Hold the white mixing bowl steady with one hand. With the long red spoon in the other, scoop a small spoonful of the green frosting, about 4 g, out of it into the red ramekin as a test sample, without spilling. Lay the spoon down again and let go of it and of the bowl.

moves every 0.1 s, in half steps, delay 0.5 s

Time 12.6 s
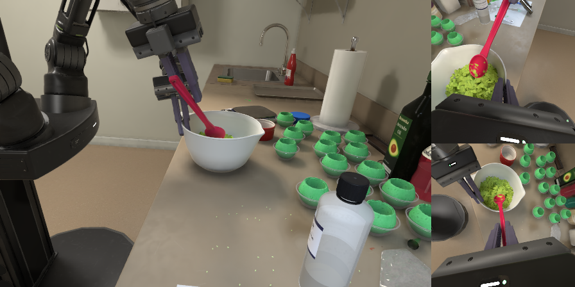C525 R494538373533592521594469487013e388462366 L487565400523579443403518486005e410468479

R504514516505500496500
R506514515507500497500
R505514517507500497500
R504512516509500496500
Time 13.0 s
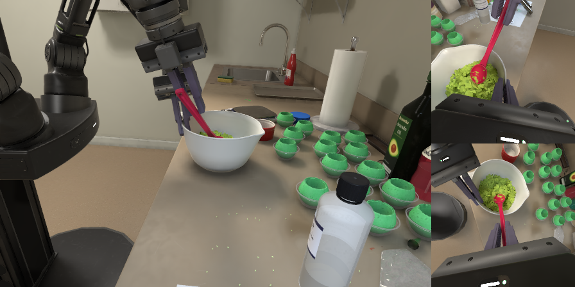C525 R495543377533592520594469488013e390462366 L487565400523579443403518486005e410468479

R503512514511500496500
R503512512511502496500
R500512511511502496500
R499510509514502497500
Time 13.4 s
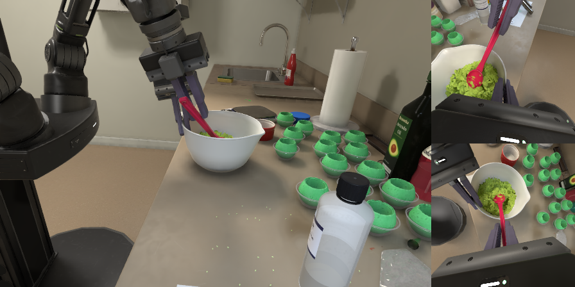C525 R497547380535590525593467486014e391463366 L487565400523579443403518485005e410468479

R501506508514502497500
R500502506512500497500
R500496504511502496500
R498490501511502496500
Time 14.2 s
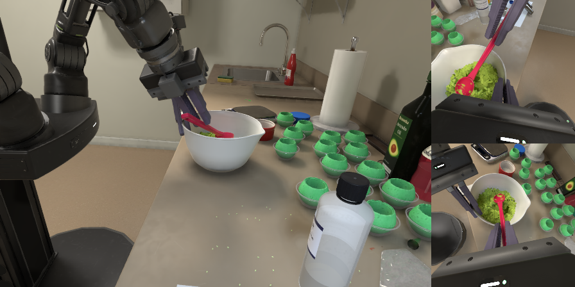C525 R498550383541582540591466478013e392463365 L487565400523579443403518485005e410468479

R495446498502500495500
R495440498500498496500
R496442500499498496500
R498448501
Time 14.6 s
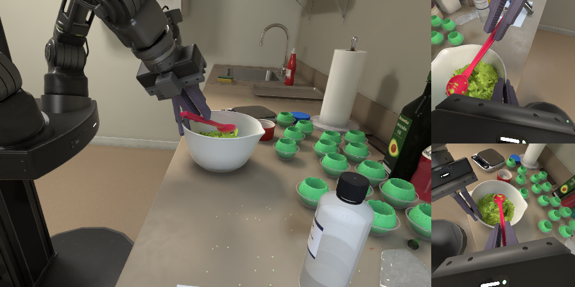C525 R498545382543577546590466474013e390463364 L487565400523579443403518485005e410468479

R498462501499498498500
R498476501
R496488501
hold
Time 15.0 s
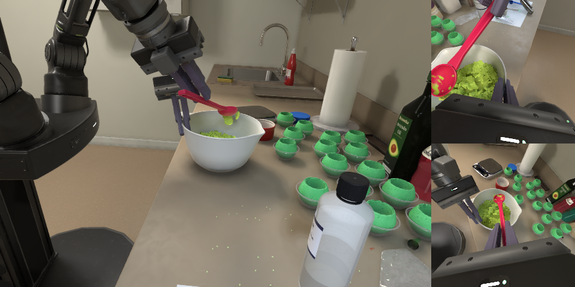C525 R498533381545576547589463475013e386462365 L487565400523579443403518485005e410468479

hold
hold
hold
hold
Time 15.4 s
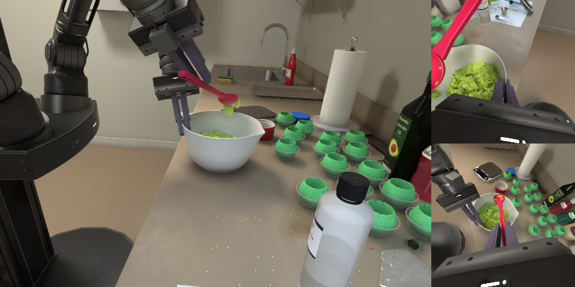C525 R498527381545576547589462476013e385462366 L487565400523579443403518485005e410468479

R504498511
R513500521
R527500536
R537500550499498498500
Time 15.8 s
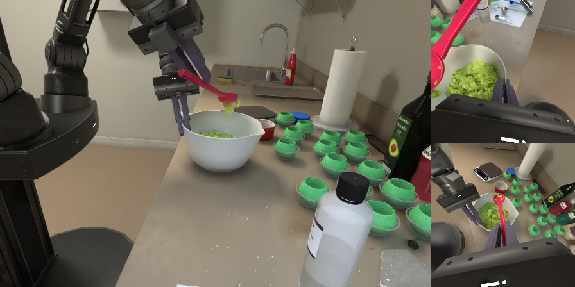C525 R498527381545576547589462476013e385462366 L487565400523579443403518485005e410468479

R545500559
R549500562
R549500564500498500500
R548500565
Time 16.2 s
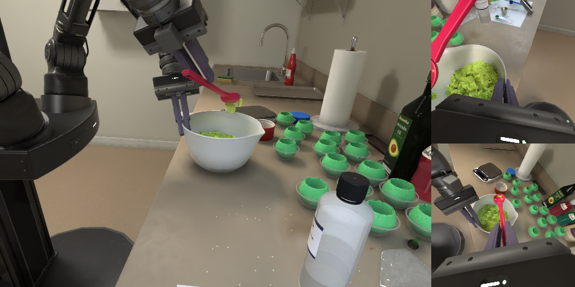C525 R501528385545576547589462476013e388462366 L487565400523579443403518485005e410468479

R549500564
R549500564501498497500
R546502561500498500500
R539506555499500503500
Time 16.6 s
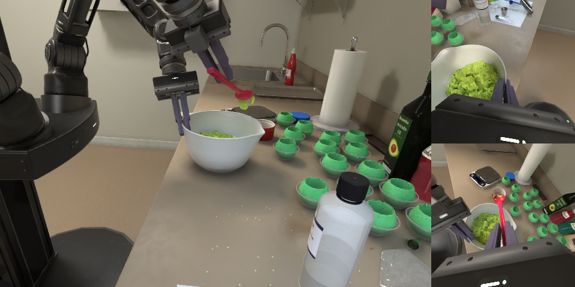C525 R512528398544576547590462477013e398464366 L487565400523579443403518485005e410468479

R529514545494504507500
R520522535491506510500
R513526527489506515500
R509530522488508518500
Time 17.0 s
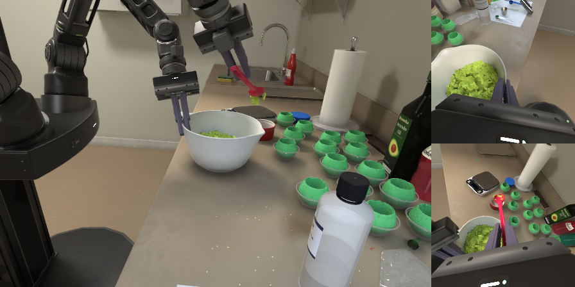C525 R523529412543577548590463479013e410468369 L487565400523579443403518485005e410468479

R507532523486508519500
R508530525486508519500
R509526527488510518500
R508522525488510518500
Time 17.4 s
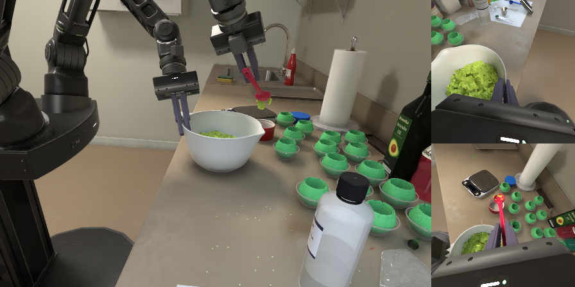C525 R529534420537583542593469478013e420472376 L487565400523579443403518485005e410468479

R507520523489508515500
R507518519489506511500
R503518514492502507500
R501518508493500505500
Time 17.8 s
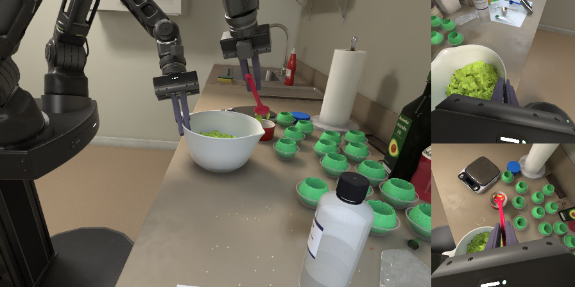C525 R531541425527591531595481474013e430477385 L487565400523579443403518485005e410468479

R500516504
R500514504498500501500
R500510504498500501500
R500508504
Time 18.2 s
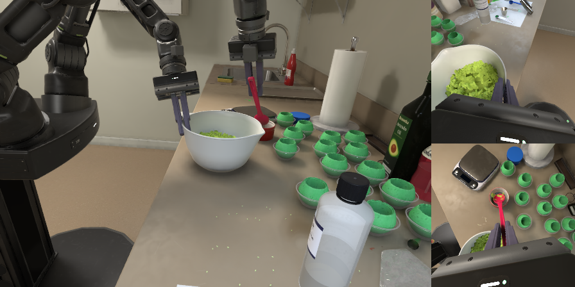C525 R533546429519596522595488471013e437485393 L487565400523579443403518485005e410468479

R498500505498500501500
R496492506
R494482502
R494470496
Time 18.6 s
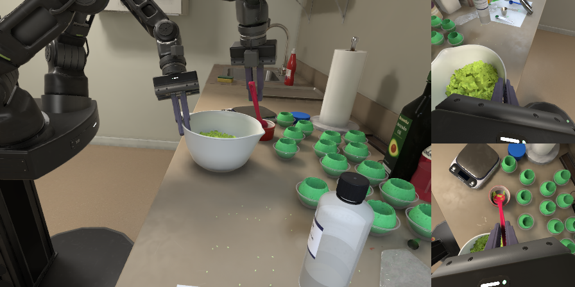C525 R533549430518596520595488471013e439487395 L487565400523579443403518485005e410468479

R491460484501500497500
R488456475505500496500
R484458470506500498500
R484462472506500498500
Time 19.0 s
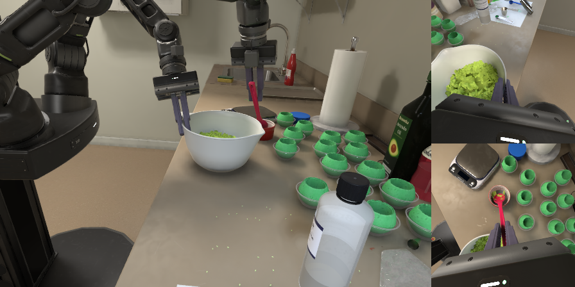C525 R533548431517597520595489471013e439487396 L487565400523579443403518485005e410468479

R489470478
R493480488504500499500
R494490496502500499500
R496496500
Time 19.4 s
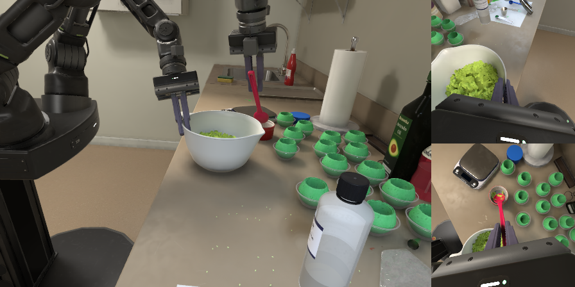C525 R531539426519596522595488471013e436483392 L487565400523579443403518485005e410468479

hold
hold
hold
hold
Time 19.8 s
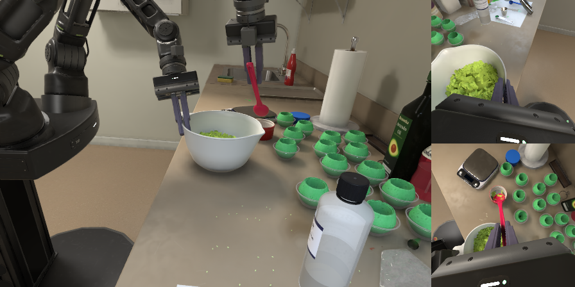C525 R530535422520595524595487471013e433480389 L487565400523579443403518485005e410468479

R493494494501498497500
R490490485504498494500
R485482467508496493500
R479476452512496491500
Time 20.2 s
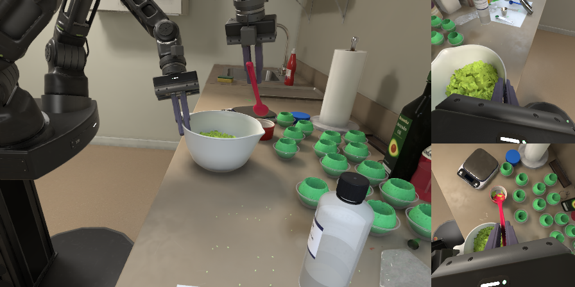C525 R530535422520595524595487471013e433481389 L487565400523579443403518485005e410468479

R475472443514504492500
R474472439516510496500
R475476439518516501500
R477480436521522504500
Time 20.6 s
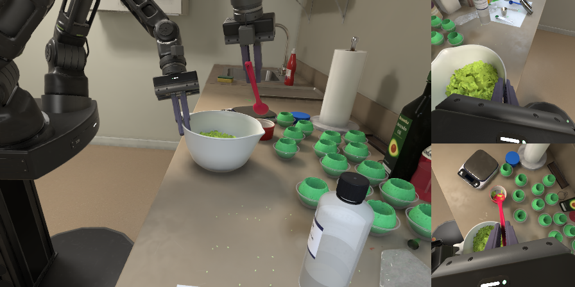C525 R528533418523593527595485472013e429477385 L487565400523579443403518485005e410468479

R474488431521522504500
R470498424518518501500
R466508415514516499500
R464514411514514497500
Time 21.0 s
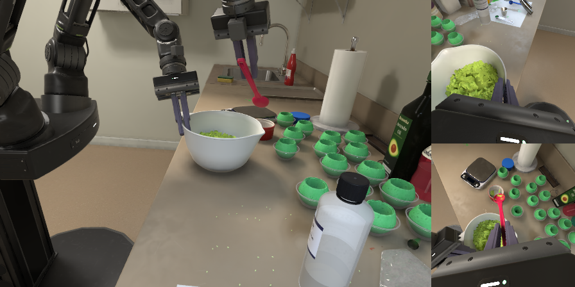C525 R523528405528589537592486464013e419471375 L487565400523579443403518485005e410468479

R464518409513512495500
R465518408510512494500
R466518410510512494500
R465520413511512496500
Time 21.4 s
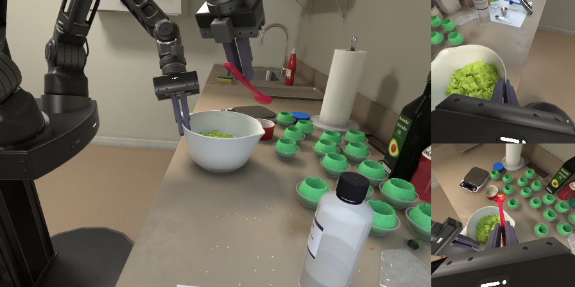C525 R517528385535582545585493447013e410469367 L487565400523579443403518485005e410468479

R465520413513512495500
R466520415513512495500
R465520413513512495500
R467520416512512493500
